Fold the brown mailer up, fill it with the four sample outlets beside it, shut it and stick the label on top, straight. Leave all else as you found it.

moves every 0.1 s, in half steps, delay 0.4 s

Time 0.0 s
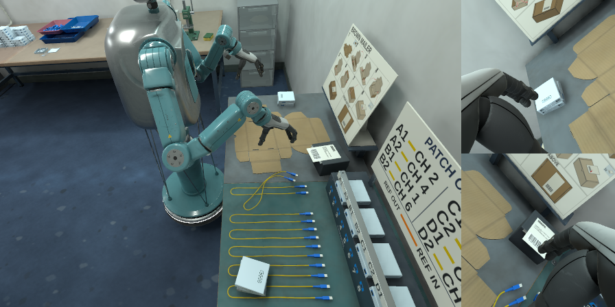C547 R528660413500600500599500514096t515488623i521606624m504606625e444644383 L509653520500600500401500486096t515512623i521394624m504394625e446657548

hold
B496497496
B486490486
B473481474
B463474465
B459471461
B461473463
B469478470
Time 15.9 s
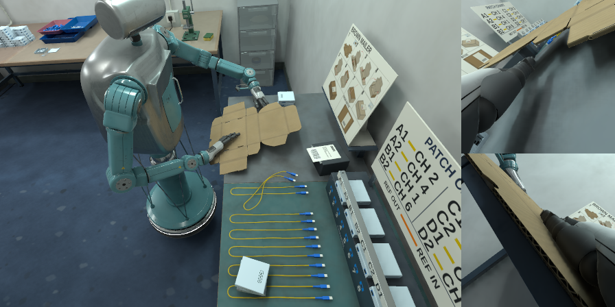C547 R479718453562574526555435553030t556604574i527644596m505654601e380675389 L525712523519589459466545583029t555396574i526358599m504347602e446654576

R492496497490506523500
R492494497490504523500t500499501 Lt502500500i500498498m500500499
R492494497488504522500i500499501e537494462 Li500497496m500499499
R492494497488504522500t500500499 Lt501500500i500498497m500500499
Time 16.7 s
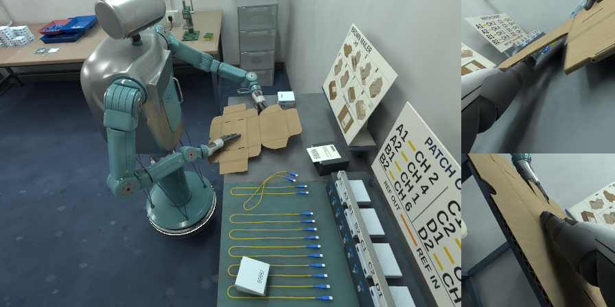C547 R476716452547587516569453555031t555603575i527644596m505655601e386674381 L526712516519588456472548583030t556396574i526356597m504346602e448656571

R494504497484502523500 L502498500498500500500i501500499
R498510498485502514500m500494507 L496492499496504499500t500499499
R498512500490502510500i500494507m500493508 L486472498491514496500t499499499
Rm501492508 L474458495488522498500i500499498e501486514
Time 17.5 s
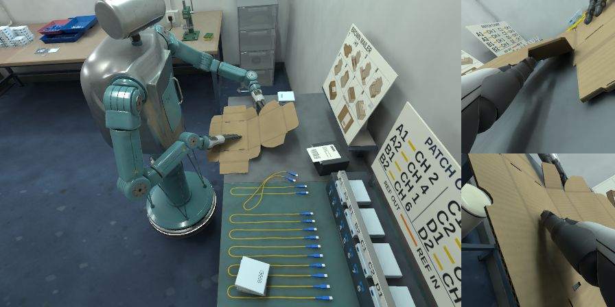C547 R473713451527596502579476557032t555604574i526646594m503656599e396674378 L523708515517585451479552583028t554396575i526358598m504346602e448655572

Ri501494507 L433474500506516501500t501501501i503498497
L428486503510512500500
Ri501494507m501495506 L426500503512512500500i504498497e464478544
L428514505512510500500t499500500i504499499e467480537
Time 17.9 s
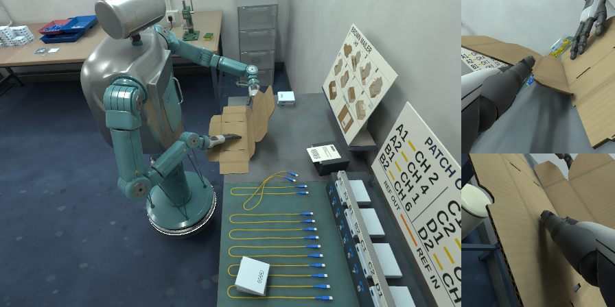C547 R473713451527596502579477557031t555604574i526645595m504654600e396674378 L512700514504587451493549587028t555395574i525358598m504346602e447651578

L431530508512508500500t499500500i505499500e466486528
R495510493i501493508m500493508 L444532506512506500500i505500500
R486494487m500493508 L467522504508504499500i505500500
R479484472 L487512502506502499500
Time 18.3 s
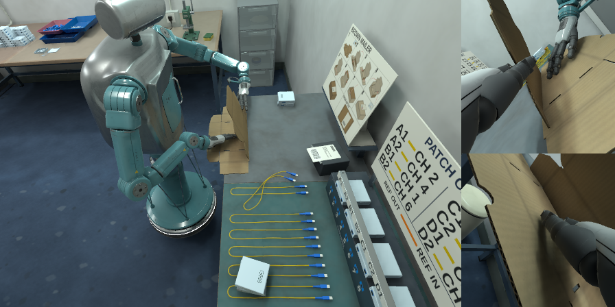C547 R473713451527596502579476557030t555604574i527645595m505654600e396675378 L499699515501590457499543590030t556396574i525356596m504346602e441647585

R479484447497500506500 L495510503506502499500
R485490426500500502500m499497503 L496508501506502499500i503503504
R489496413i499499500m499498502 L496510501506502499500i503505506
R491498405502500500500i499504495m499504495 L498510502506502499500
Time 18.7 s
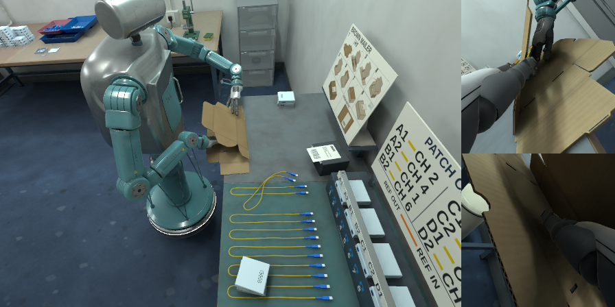C547 R471712449526597501579478557027t555604574i528641599m505651605e396674377 L489704517500593463501537593032t555396574i527352591m504346602e435645590

R493500403i499506494m500506494 Li501506507
R494504408502500498500m500506494 L502504502504500499500
R496510420502500498500i500502498 Li500506507
R497516436502500498500i500500499 Li499506508
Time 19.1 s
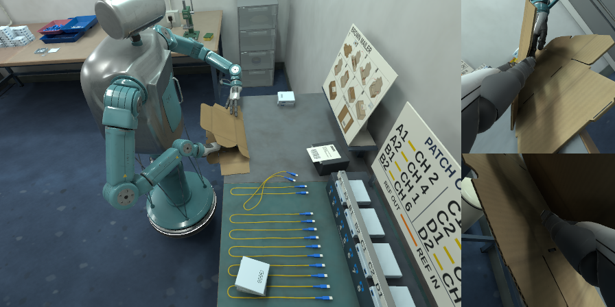C547 R468710433525597501579479558023t555604574i527637603m504647609e392665364 L488705517499594466501534594032t555396574i529352591m504346602e435645590

R500524455502500498500 Li499506508
R501524472 L500510500508500499500i499507508
R501514486 L499520494516500499500i499509510
L498528489525500498500i499509511
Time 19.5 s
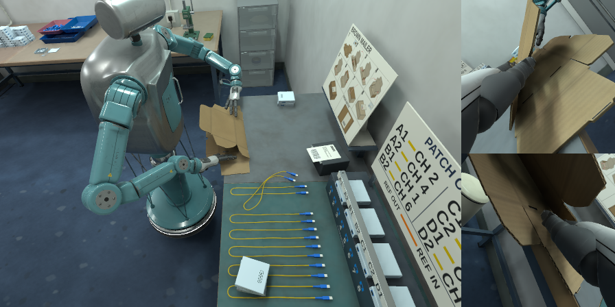C547 R466711415526597504579477557030t555604574i527643598m504654602e389648349 L488705517499594466501534594031t555396574i529353592m504346602e435645590

L498534487525500498500i500512514
Rm501497503 L499538492520500500500i500514517
L499540494520502500500i500517520
Ri501498503 L499540494i499519522m501503503
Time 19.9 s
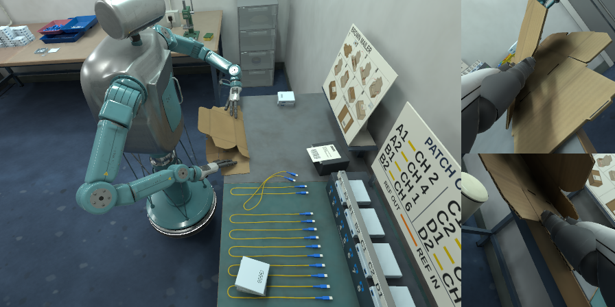C547 R467714410527596505578475557031t555604574i526645594m504656600e387644347 L487706516500596472501528596033t555396574i527351589m504345601e436644590

Li499521524m501504504
R500504498m501497504 Li499523526m501505505
Ri501497504 L496532499524500500500i499524526
Ri501496504m502496504 Li499526527m502503504
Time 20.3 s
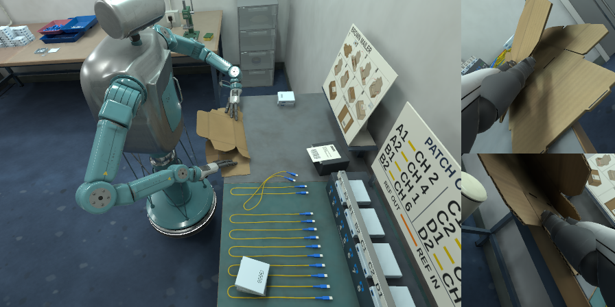C547 R467714410528596505578474557031t555604574i526645595m504655600e387644348 L488708515500596473502527596036t555396574i528348584m503343598e437645589

Li498527527m502503504
Ri501497504m501496504 Li498526527m502504504
Ri501497504m501496504 Li497528527m501504505
Rm501496505 Li497529528m501504505
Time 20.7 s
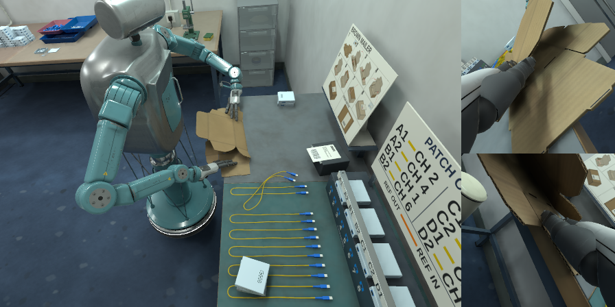C547 R467714410528596505578474557031t555604574i527645596m504654601e387644347 L488708514500596472501528596034t555396574i528349586m504345600e437646589

Ri501498503 Li496530528m501504505
Rm501495505 Li496531529
Rm501496504 Li496532528
Li496533528
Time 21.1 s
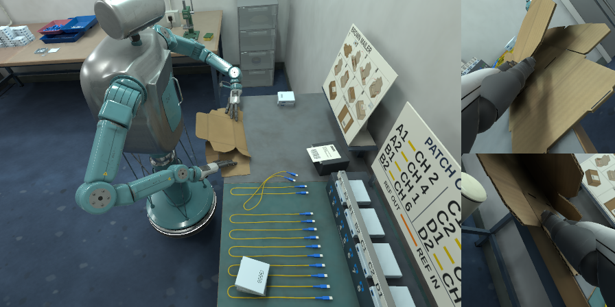C547 R467714410528596506578474557030t555604574i527644596m505654601e387644347 L488708514500596472502528596033t555396574i529350588m504346601e437646589

Ri500497503m501496505
Li495533528m502503503
Rm500496505 Li495534527
Ri500497503
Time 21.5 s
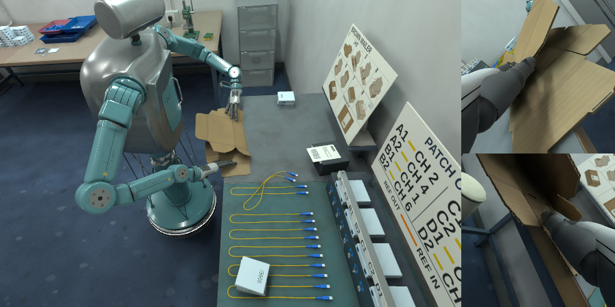C547 R467714410528596506578474557030t555604574i527644596m505653602e387644347 L488708514500596472502528596032t555396574i529352590m504347602e437646589

Ri500496503 Lm502502502
hold
hold
Ri500498503 L485524503526492501500i500532526
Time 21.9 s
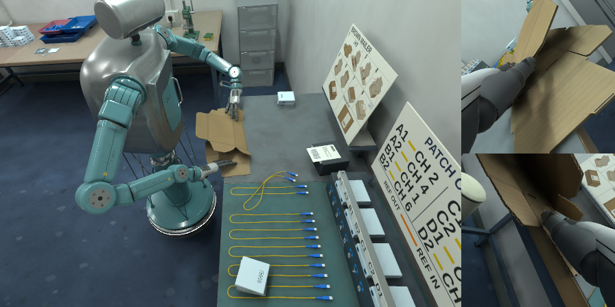C547 R467714410528596506578474557030t555604574i527644597m505653602e387644347 L488708514500596472501528596031t555396574i525353592m505348603e437646589

Ri500498502 L479508502522484502500m500501502
Ri500498503 L496496499508486501500i501530524
Ri500496505 L522492502496494499500t499499500i502529521m499498498
L544488504496498497500i503526517m499498497
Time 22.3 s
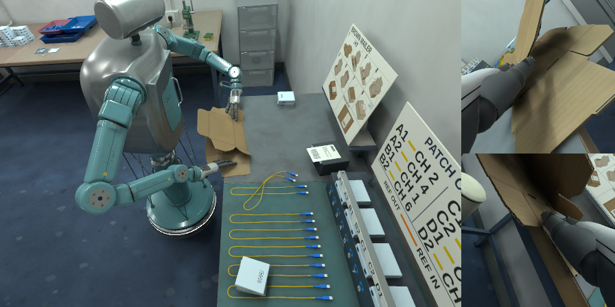C547 R467714410528596506578474557029t555604574i527643596m504653602e387644347 L488707514501596472500528596030t555396574i524353592m505348603e437646589

Ri500497504 L556486506t499499499i503516510
Rm500496504 L558490506504498499500t499499499i503508505
L554494504i502497499e536498482
L546498504502498498500i501493496e531498483
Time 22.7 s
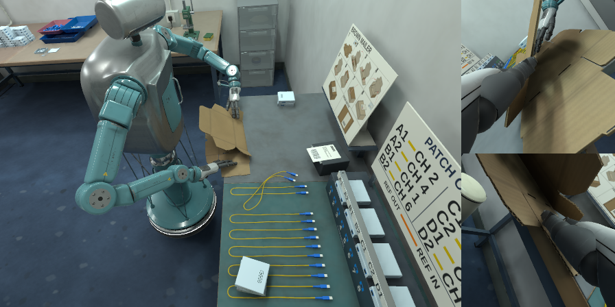C547 R467714410528596506578474557029t555604574i527643597m505653602e387644347 L489703513502594467492533594022t557397575i524371609m505348604e434644591

Rm500497503 L540502505i500490493
Ri500498502 L531506506502498498500i500483487
L529508507i499483486
L531514518500496500500i500487489
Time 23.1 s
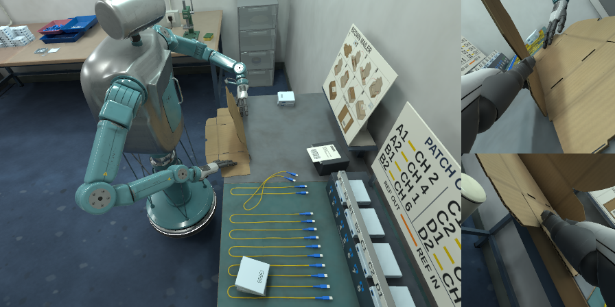C547 R467713410528596506578473557029t555604574i527643597m504653602e387644347 L501701514503595468491532594018t556396574i527379615m505347602e442645586

L530516534500492500500i500493493
L510502559504490499500
Ri500497503 L481484580508490499500
R498508500 L467474590508492499500
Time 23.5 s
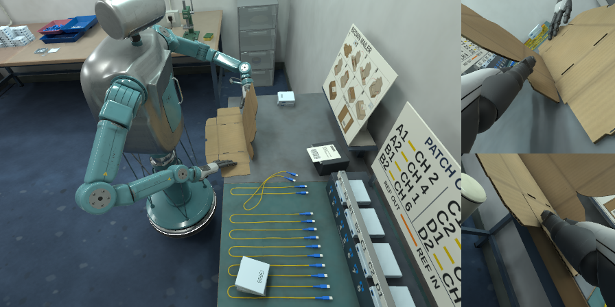C547 R467714410528596506578474557029t555604574i527643597m504653602e387644347 L507702515504595468490532594026t556396574i527362602m505347602e444646584

L462474585508492501500
Rm501497503 L440482562510492502500
L414490537510492502500e433436553
L399500516510494502500
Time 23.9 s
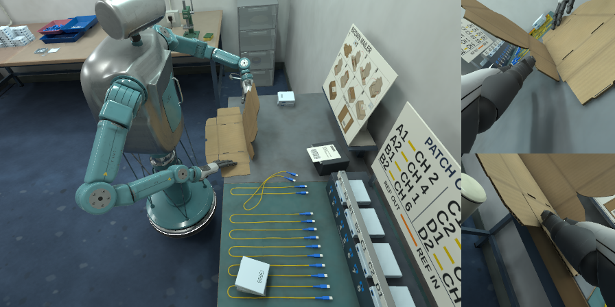C547 R467714410528596506578473557029t555604574i527643597m504653602e387644347 L507701529507596472484529594029t556396574i527357597m504347602e441644588

Rm501497504 L395508505508498503500
L393516497506500503500
L393520495506502503500
L394522493506504503500
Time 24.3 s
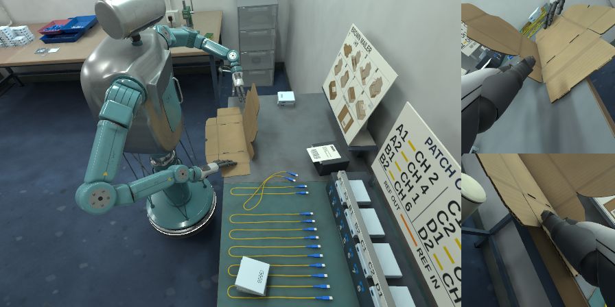C547 R467714410528596506578473557029t555604574i527643597m504653602e387644347 L493698541508598479478522595029t556396574i527357597m504347602e428633599

L397524494506504503500
Ri501498503m500497503 L409534496
L425544497504502501500
L455554500
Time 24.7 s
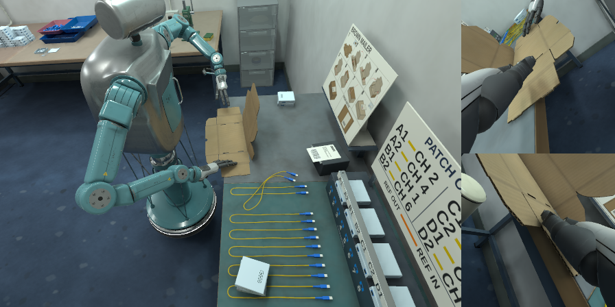C547 R467714410528596506578473557029t555604574i527643597m504653602e387644348 L467702541506599485478516596029t556396574i527357597m504347602e415617606

Ri500498502 L483554503
Ri500497503 L511540504
L530520503500502502500
L541506507500506502500
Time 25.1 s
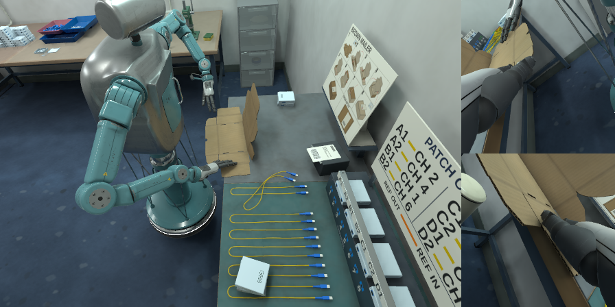C547 R467714410528596506578473557030t555604574i527644597m504653602e387644348 L452709540505599488479513597029t556396574i527357597m504347602e413613606

L545500510500508502500
L541498509500510502500
L537498507502508500500
L528500505502506500500
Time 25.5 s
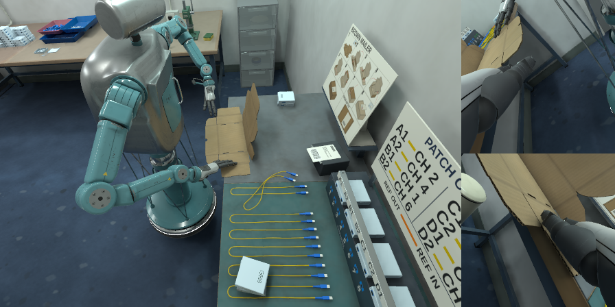C547 R467714410528596506578473557030t555604574i527644597m504653602e387644348 L456716542504599487481513597029t556396574i527357597m504347602e414622605

R498504500 L512498502m499500501
R498484498495500505500m501497504 L470494497504496501500
R502462498491496506500 L431488489508490499500m499500500
R514456513490486508500i500499501m501499501 L410484482508486499500
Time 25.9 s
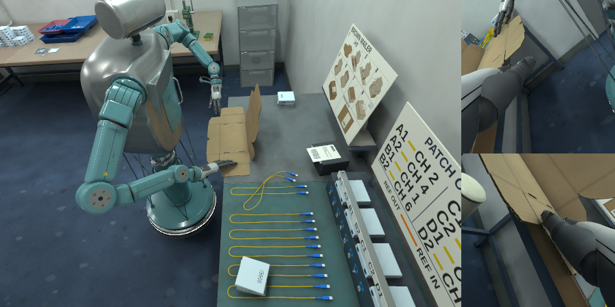C547 R467714410528596506578474557030t555604574i527644596m504653602e387644348 L463716543503599487487513598029t556396574i527357597m505347602e417626604

R524462525490476508500i500502498m500502498 L413484476508486499500m500500499
R526476523493476507500m500503497 L439490469506488501500
R519486520495480505500i500502498 L466494461504492501500
R515490517497482504500m500501499 L477496459504494501500
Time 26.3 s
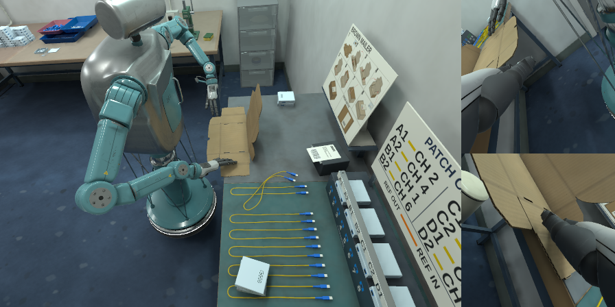C547 R468708411525597503576479561027t555604574i527641599m505651605e393639344 L452714542504600492482508598029t556396574i527357597m504347603e414618606

R516490515498484502500 L479498462504494503500
R519488518497482504500 L478498453504494501500
R528484527497474506500 L473498434506490501500
R534480535495468507500 L477498435506488499500
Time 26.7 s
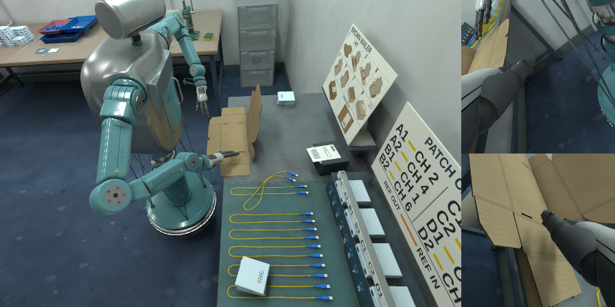C547 R472704415521598502567484572030t555604574i527643597m505654602e403638342 L443713535504600496476505597029t556396574i527357597m504347602e412615606

R536480537495466507500 L491498462504492499500
R536478537495464507500
R536478537495464507500
R537478541495464507500
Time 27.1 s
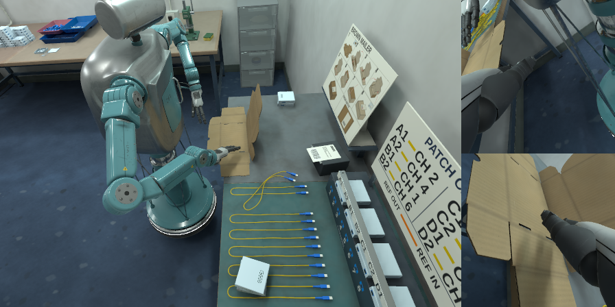C547 R478701420517599502552489585030t555604574i527643597m505654602e415639344 L437712522503600501469500595029t556396574i527357597m504347602e411627604

R537478545495464507500e578514543
R535480555495466507500 Le492502501
R527490576495474505500
R517498595495484503500
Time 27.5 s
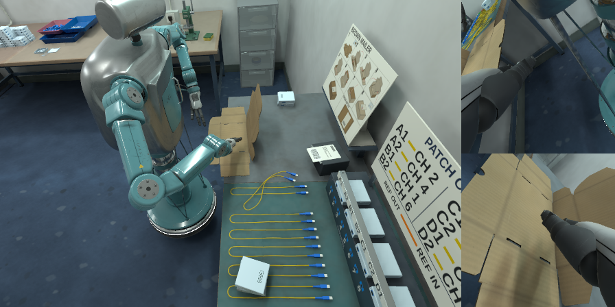C547 R484697427512599501532495595030t555604574i527643597m505654602e425642348 L437712521503600502468500595029t556396574i527357597m504347602e410629604

R508506603 L500500500
R502508588
R499506549
R499502514502500498500
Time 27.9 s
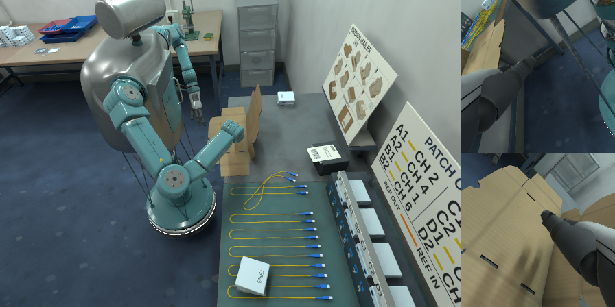C547 R491694441507600500510500599030t555604574i527643597m505654602e442646359 L437712521503600502468500595029t556396574i527357597m504347602e409629604

hold
hold
Rt502499501i500499501m499500499
Rt516486508i498493508m499496503
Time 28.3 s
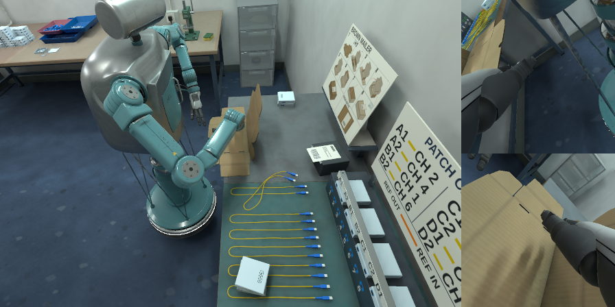C547 R491695456507600499509500600030t555604574i527643597m505654602e450651372 L437712521503600501468500595029t556396574i527357597m504347602e409629604

Rt523459526i497483516m499482514
Rt507429542i495474521m500467519
Rt468410544i496474518m500462517
Rt445420527
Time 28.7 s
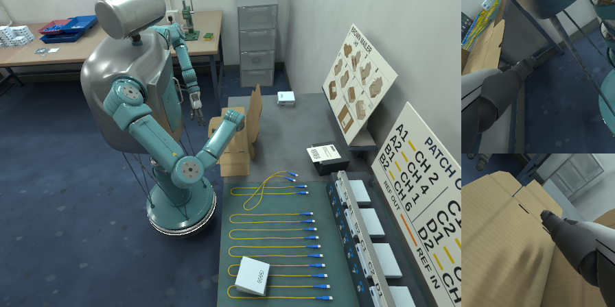C547 R491695456507600500509500600030t559601576i527642599m504651605e450651372 L437712521503600501468500595029t556396574i527357597m504347602e409629604

Rt449450509i499486506m500486502
Rt471474498m500493500
hold
Rt494495499
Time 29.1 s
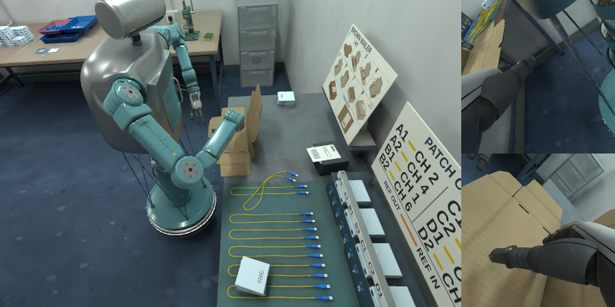C547 R491695456507600500509500600085t547513625i522614621m504613625e450651372 L437712521503600502468500595029t556396574i527357597m504347602e409629604

hold
R498506500 L498506487496498499500
R491520503500496500500 L494524456486490498500
R487528504 L492538431478486496500
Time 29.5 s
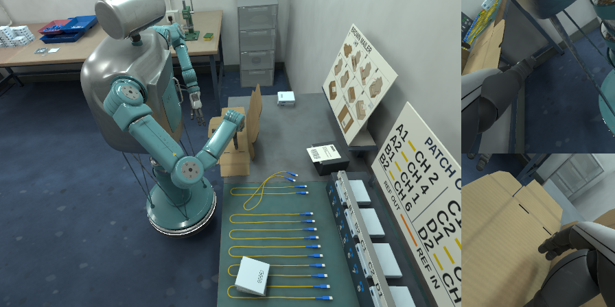C547 R491695455507600500509500600096t517488623i521606624m504606625e450651372 L437712521503600502468500595029t556396574i527357597m504347602e409629604

R491524503500498500500 L492542421477484494500
R496520499 L501540425479484494500
R498518500 L521530441485488495500
R500516500 L539518454491494496500
